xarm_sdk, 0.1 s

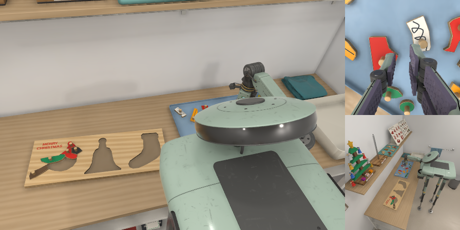R 615 -337 68, 0 1 -100, 70 -72 -1, 19. Base. Camera -183 288 976, 66 -22 -72, -26 -96 6
arm.set_servo_cartesian([614.6, -336.6, 67.8, -179.7, -0.4, 44.3])
arm.set_gripper_position(136)
base.move(0.0, 0.0, 0.0)

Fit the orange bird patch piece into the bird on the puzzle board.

arm.set_servo_cartesian([619.8, -398.3, 65.6, -180.1, -0.1, 45.5])
